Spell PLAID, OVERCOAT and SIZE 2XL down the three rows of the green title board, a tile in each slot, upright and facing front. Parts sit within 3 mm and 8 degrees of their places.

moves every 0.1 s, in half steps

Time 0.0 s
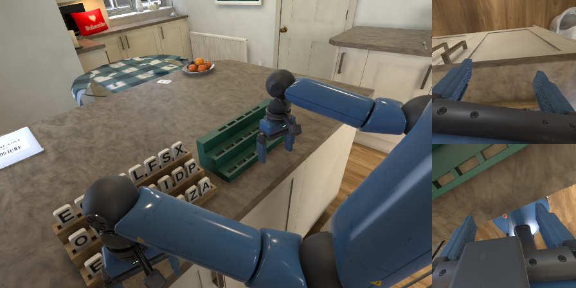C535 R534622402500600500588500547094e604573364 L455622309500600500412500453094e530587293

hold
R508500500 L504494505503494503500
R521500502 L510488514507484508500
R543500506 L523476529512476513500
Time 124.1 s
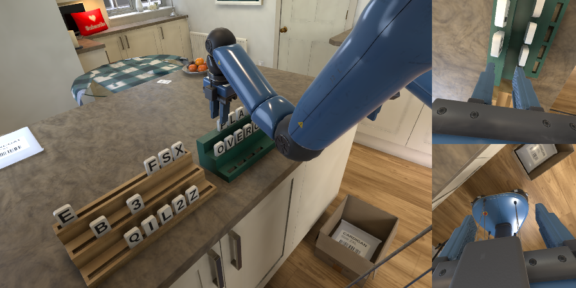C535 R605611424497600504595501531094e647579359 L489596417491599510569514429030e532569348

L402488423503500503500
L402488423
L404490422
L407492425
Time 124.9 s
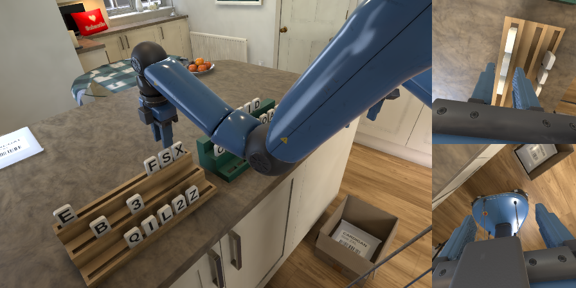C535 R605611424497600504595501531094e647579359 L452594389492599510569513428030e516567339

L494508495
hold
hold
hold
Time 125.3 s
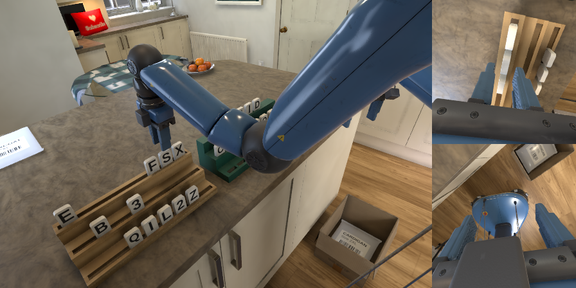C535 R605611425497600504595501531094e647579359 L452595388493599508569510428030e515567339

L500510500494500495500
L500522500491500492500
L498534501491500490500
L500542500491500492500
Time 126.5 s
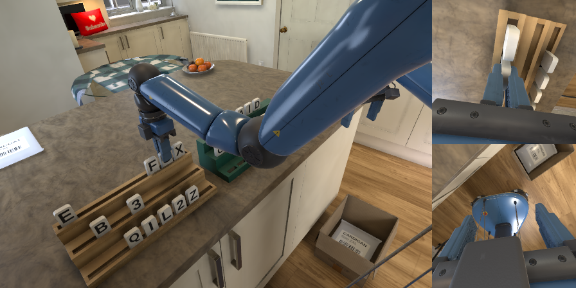C535 R605611424498600504595501531094e647579359 L452606388500600500569499428011e514565341

hold
hold
L501490498506500507500
L503476497512500511500
L505454496517500514500
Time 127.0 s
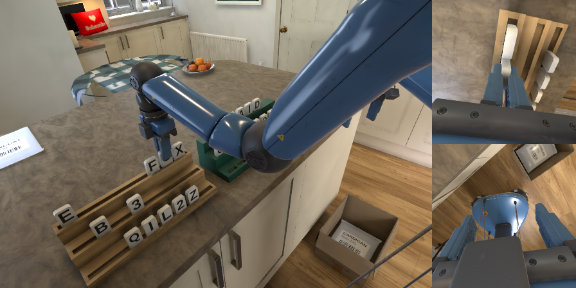C535 R605611425498600504595501531094e647579359 L452604388496600504569506428011e516567339

L505436494518500518500
L507430494517498516500
L514436498515500514500
L535458504509500510500
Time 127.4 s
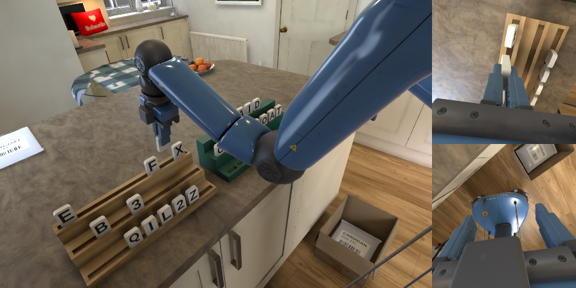C535 R605611424498600504595501531094e647578359 L454589387483597517567524430011e521570335

L555482511
L578506518
L598522521
L607530522499500498500
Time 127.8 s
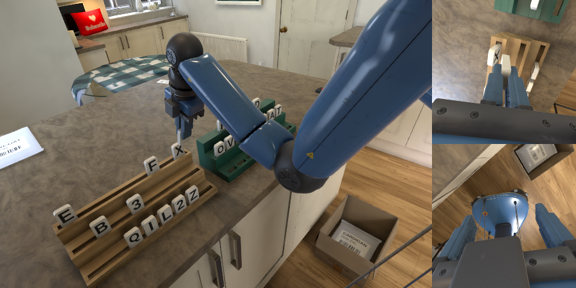C535 R605611425498600504595501531094e647579359 L471590390482597518567526431011e531575333

L607536524496500495500
L603542524491502492500
L592550523490502488500
L568556517490500486500
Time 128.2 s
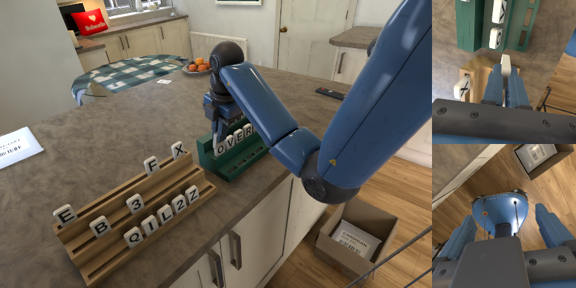C535 R605611424498600504595501531094e647579359 L494599396487598513568519429011e542577329

L541554513488500489500
L521542508488500489500
L506526505491500490500
L500512500496500493500
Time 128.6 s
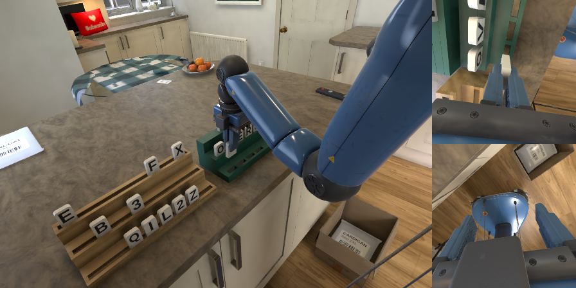C535 R605611424498600504595501531094e647579359 L499609398495600505569507428011e542577331

hold
hold
hold
hold
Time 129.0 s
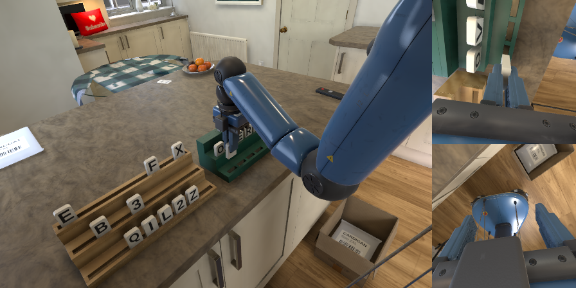C535 R605611424497600504595501531094e647579359 L499609397496600505569506428011e541577331

L500510500498500499500
L501524502497500497500
L499542502494500495500
L498554501494500493500
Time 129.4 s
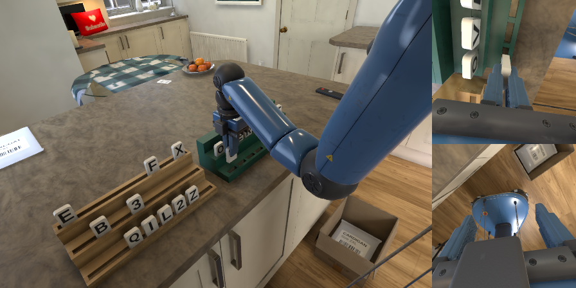C535 R605611424497600504595501531094e647579359 L499615398498600501569502428011e541577332

L500548500
L500536500
L500526500
L502520499
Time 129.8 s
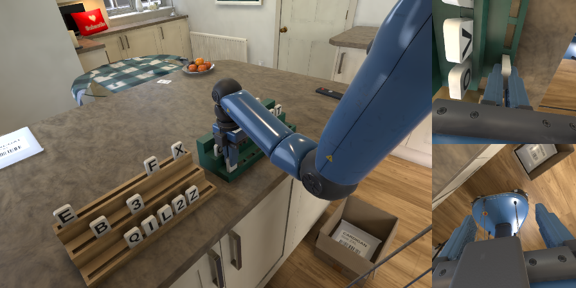C535 R605611424498600504595501531094e647579359 L499623398500600500569500428011e541577331

L502516499
L500514500
hold
hold
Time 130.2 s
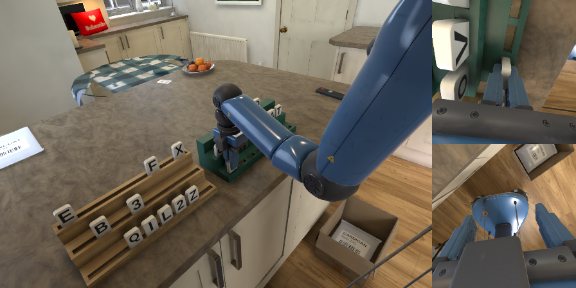C535 R605611424497600504595501531094e647578359 L499626398500600500569500428011e542577331

L500502500500500500519
hold
hold
L500500500
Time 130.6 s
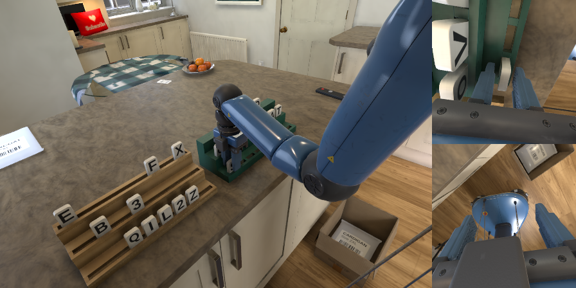C535 R605611424498600504595501531094e647579359 L499627398500600500569500428030e542577331

L500496500
L499488498
L499476496
L491460492
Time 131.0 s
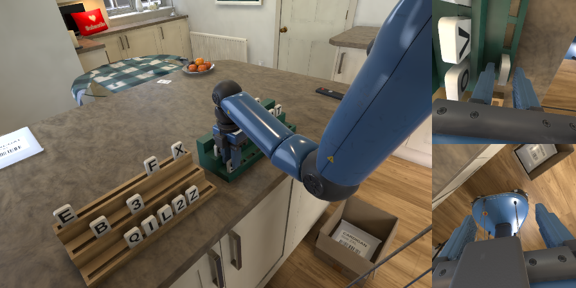C535 R605611424498600504595501531094e647579359 L499623397500600500569500428030e541577331

L480446483
L459448460501500502500
L439458441
L426472426501500502500
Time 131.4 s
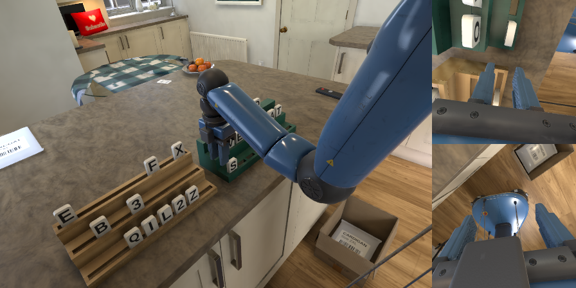C535 R605611425497600504595501531094e647579359 L488612387499600501569502428030e539577329

L418482420503500503500
L417488416503500503500
L415488417
L415486419501500504500
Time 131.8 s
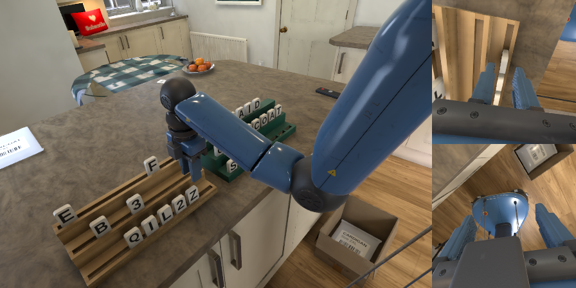C535 R605611424497600504595501531094e647579359 L469609369498600504569504428030e534577325

L415486419501500504500
L415488419
L418492422
L430498433
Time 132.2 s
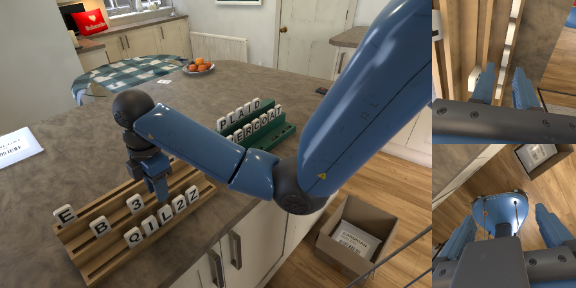C535 R605611424497600504595501531094e647579359 L451607352497600504569505428030e525575323

L447504449498500499500
L468510468493500496500
L483512484492500494500
L494508495
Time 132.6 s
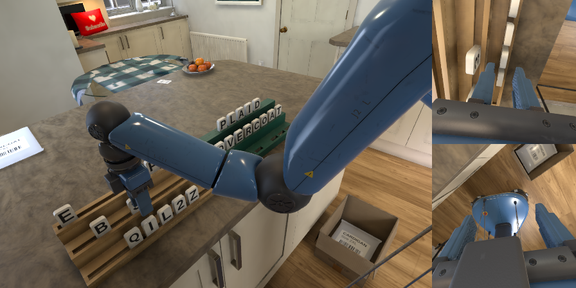C535 R605611424498600504595501531094e647579359 L445609345500600501569500428030e519572322

hold
L502500499498500501500
hold
hold
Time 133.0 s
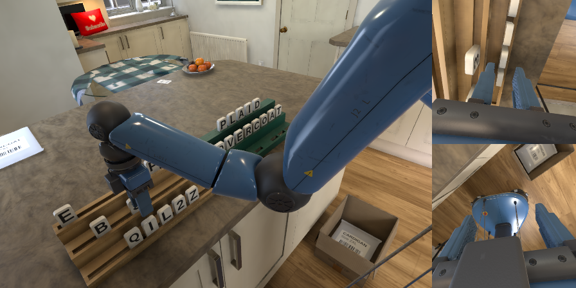C535 R605611424497600504595501531094e647579359 L445610345500600500569500428030e518572322

L500514500
L500532500
L500554500
L500566500
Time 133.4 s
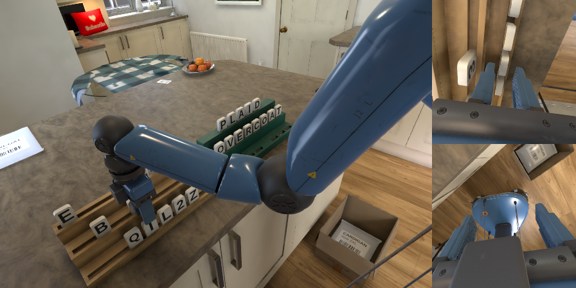C535 R605611424497600504595501531094e647579359 L445619345501600500569499428030e520573322

L500556500
L502536499501500502470
L502520499
L500510500
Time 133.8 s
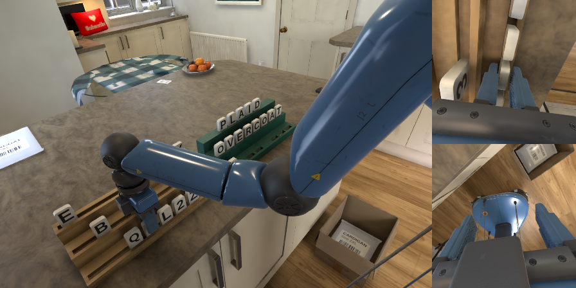C535 R605611424498600504595501531094e647579359 L445626345500600500569500428014e521573322

hold
hold
hold
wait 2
L502488499
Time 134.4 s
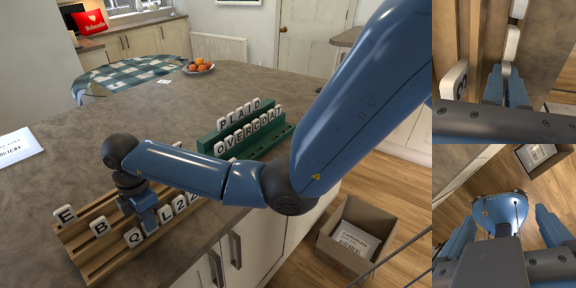C535 R605611424498600504595501531094e647579359 L445626345500600500569500428011e521573322

L502474499
L501454498503500503500
L501436498508500506500
L507428502508500506500
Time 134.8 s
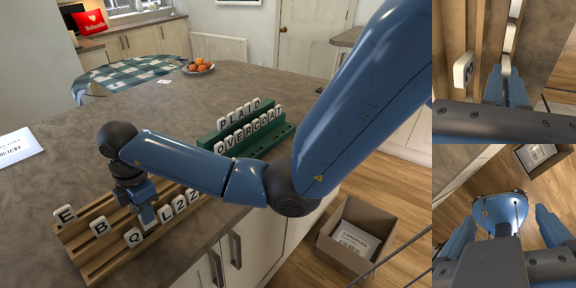C535 R605611424498600504595501531094e647579359 L445617345497600503569504428011e522574321

L512428507508500506500
L531446526508500506500
L552466547506500505500
L570484567503500503500
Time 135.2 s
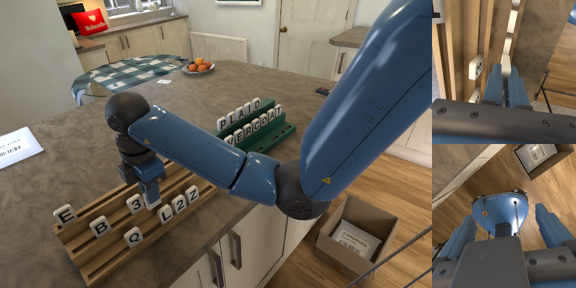C535 R605611424498600504595501531094e647579359 L452604351492599508569511428011e527575321

L582496580503500503500
L588500585
L588502585
L586502585
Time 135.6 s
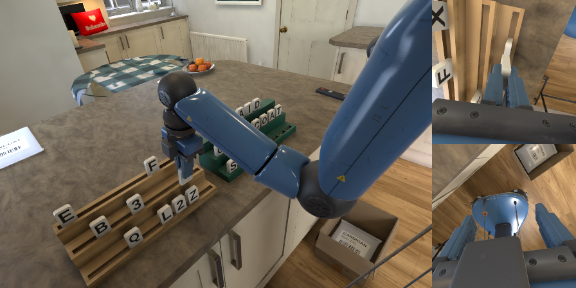C535 R605611425498600504595501531094e647579359 L471604369490599509569513428011e537578323

L585504583
L586502585
L588502585
L585504583499500498500
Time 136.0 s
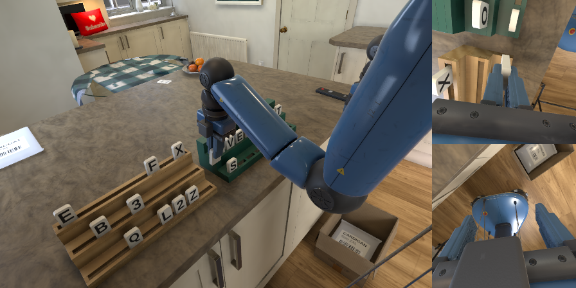C535 R605611424498600504595501531094e647579359 L490604388490599509569513428011e542578325

L581506582499500496500
L569510569498500494500
L554514555498500494500
L532518536496500493500
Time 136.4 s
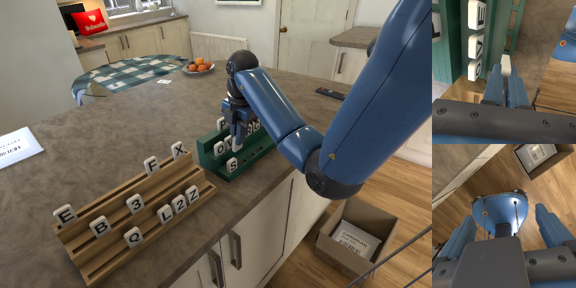C535 R605611425498600504595501531094e647579359 L506607403493599507569510428011e543577332

L514516519491500492500
L504510507494500493500
hold
hold
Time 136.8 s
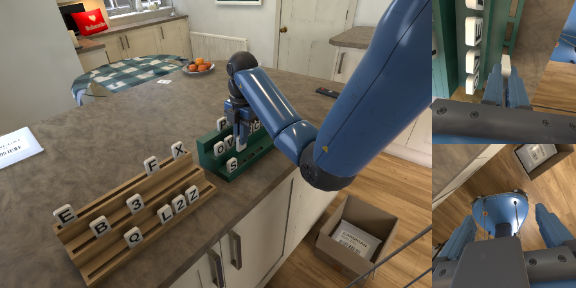C535 R605611425498600504595501531094e647579359 L508609406497600503569504428011e542576335

hold
hold
L500510500499500498500
L498524501498500499500
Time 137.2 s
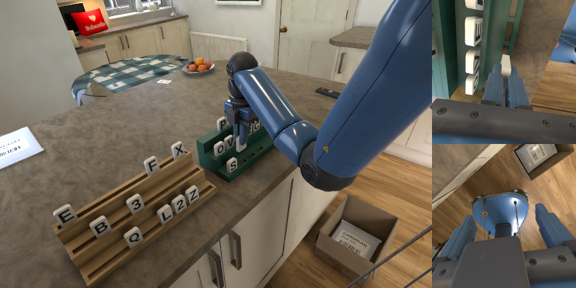C535 R605611424497600504595501531094e647579359 L508610406498600503569504428011e542576335

L498542501497500497500
L499554502496500495500
L500548500497500497500
L500534500
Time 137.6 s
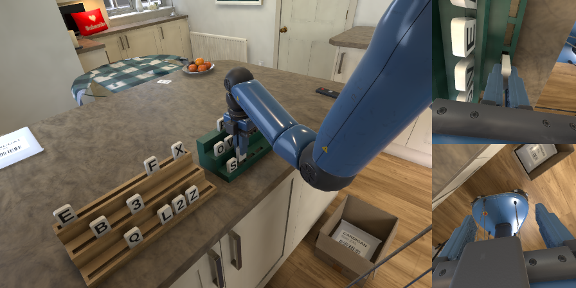C535 R605611424498600504595501531094e647579359 L507620406500600500569500428011e542576335

L500526500
L502520499
L501516498
L500514500
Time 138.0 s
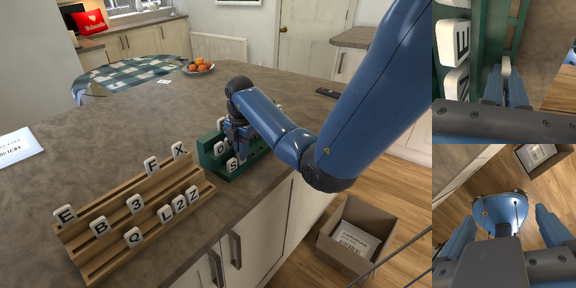C535 R605611424497600504595501531094e647579359 L508625406500600500569500428011e542576335

L500508500
L500502500
hold
hold
L500500500500500500519
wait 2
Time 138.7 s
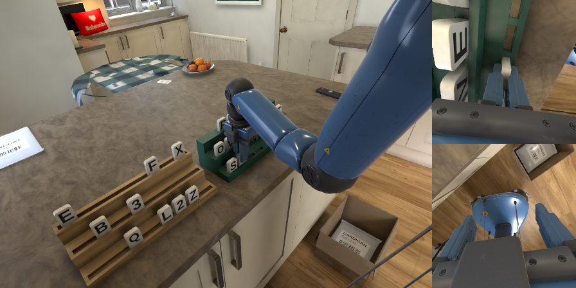C535 R605611424497600504595501531094e647579359 L507626406500600500569500428011e542576334

hold
hold
hold
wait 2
L500494500
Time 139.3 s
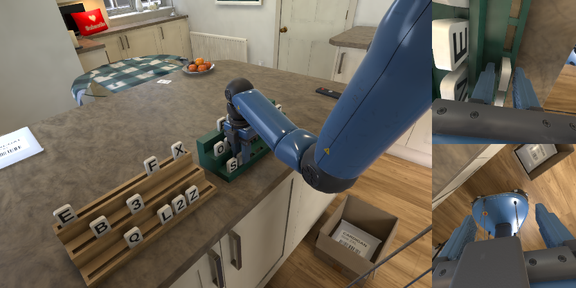C535 R605611424498600504595501531094e647579359 L507627406500600500569500428030e542576334

L500482500
L496464495
L490448488
L473444473501500502500
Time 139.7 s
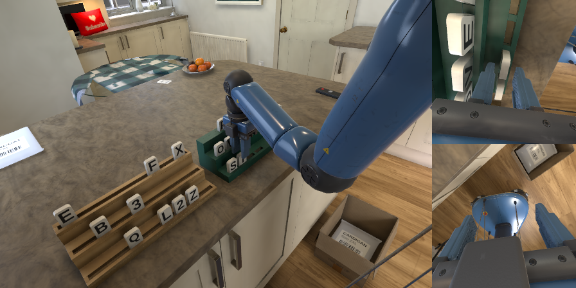C535 R605611424497600504595501531094e647579359 L506619405500600500569500428030e542576335

L447452449506500505500
L428464427506500507500
L417474416506500507500
L412480414504500505500
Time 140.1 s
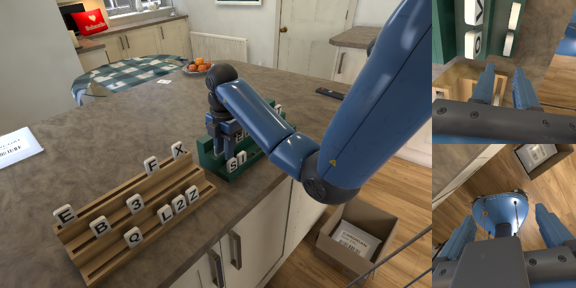C535 R605611424497600504595501531094e647579359 L492610390496600505569507428030e541578328

L412482414501500504500
L420488421501500502500
L433496435498500501500
L450504452496500499500
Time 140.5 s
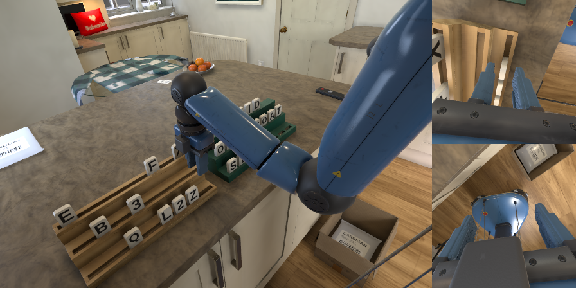C535 R605611424497600504595501531094e647579359 L474608373495600506569508428030e537577324

L471512471494500495500
L486512488
hold
L499500498498500501500
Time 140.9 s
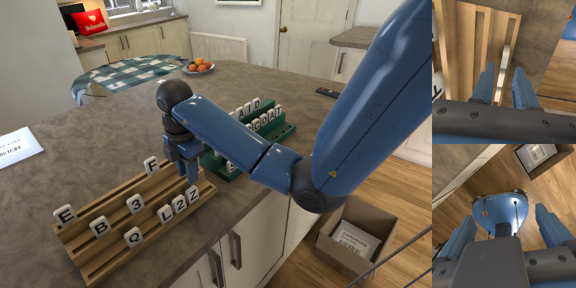C535 R605611424498600504595501531094e647579359 L470610369497600504569505428030e534577325

hold
hold
L500514500498500499500
L500532500
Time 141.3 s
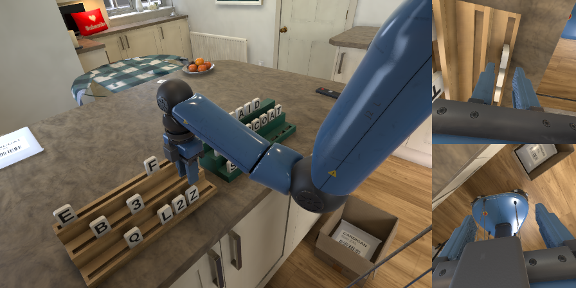C535 R605611424497600504595501531094e647579359 L470611369497600502569504428030e534577325

L500554500497500497500
L500566500496500495500
L500556500497500497500
L500536500500500500470
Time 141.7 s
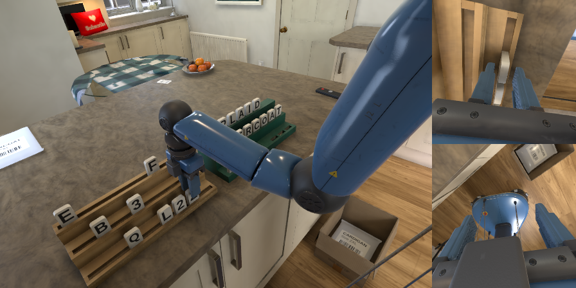C535 R605611424498600504595501531094e647579359 L470623369500600500569500428030e535577324

L502518499
L502508499
hold
hold
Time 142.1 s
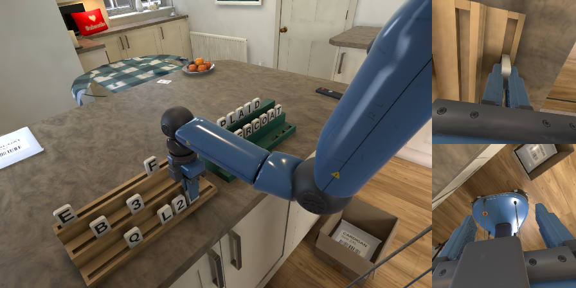C535 R605611424497600504595501531094e647578359 L470626369500600500569500428011e535577324

hold
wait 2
L500488500
L502472499502500501500
L504448501506500505500
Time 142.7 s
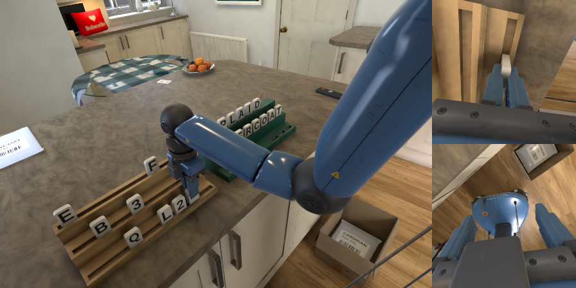C535 R605611424498600504595501531094e647579359 L470623369499600501569501428011e535577324

L510430505507500508500
L528430523507500508500
L550444543506500505500
L572466568503500503500
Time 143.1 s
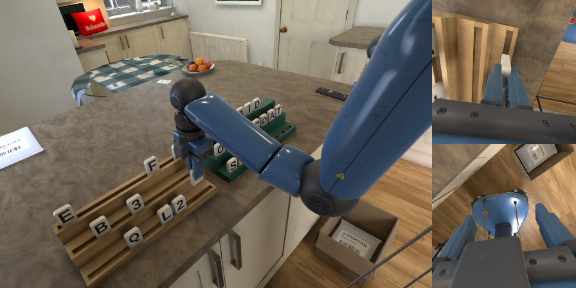C535 R605611424498600504595501531094e647579359 L476609374494600506569509428011e538578324

L586482585502500501500
L592492592
L592494592
L592494592
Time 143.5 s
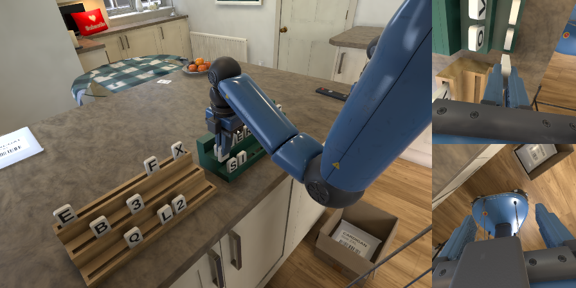C535 R605611425498600504595501531094e647579359 L496606394492599507569510428011e542578328

L589496588
L579502577
L562508563499500496500
L538514543494500493500
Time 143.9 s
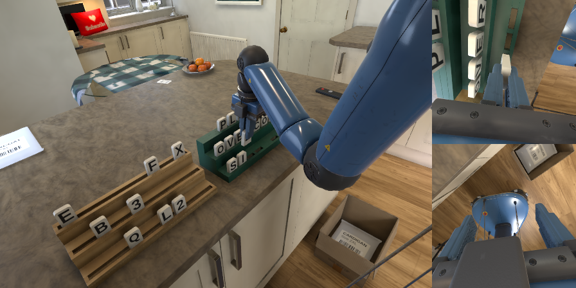C535 R605611424498600504595501531094e647579359 L514607411493600506569509428011e544576337

L517516522491500490500
L507510508
hold
L499500498
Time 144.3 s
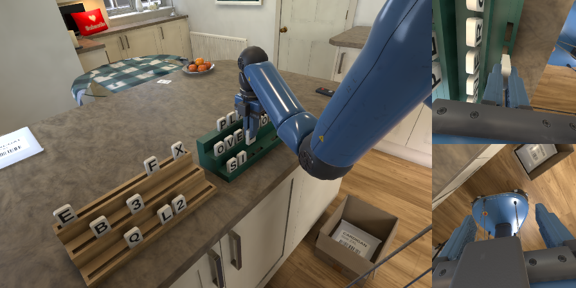C535 R605611425498600504595501531094e647579359 L516609414498600502569503428011e543574341

hold
hold
hold
L498512501499500498500
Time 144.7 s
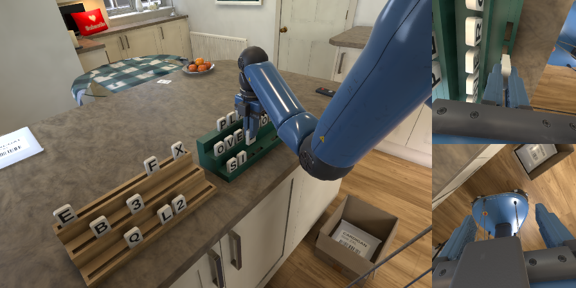C535 R605611424497600504595501531094e647579359 L516609414498600502569503428011e543574341

L498524501
L498540501497500497500
L500554500
L500548500499500498500
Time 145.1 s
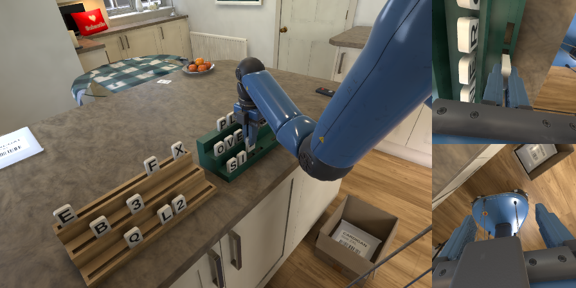C535 R605611424498600504595501531094e647579359 L516618414500600500569500428011e543575340

L500534500
L500524500
L500520500
L500518500
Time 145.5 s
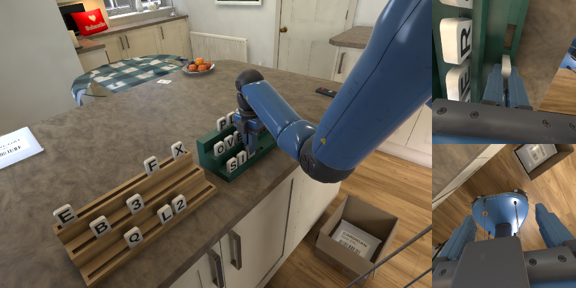C535 R605611424497600504595501531094e647579359 L516624414500600500569500428011e543575339

L499514498
hold
L502502499
hold
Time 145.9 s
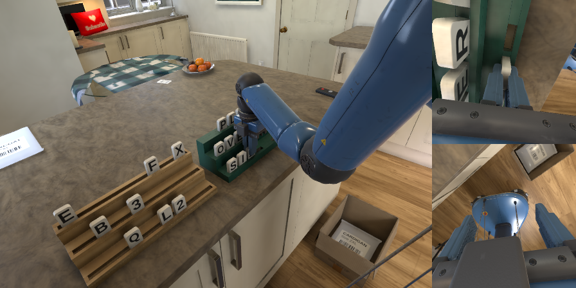C535 R605611424497600504595501531094e647578359 L516626414500600500569500428011e543575339

hold
L500502500500500500519
hold
hold
hold
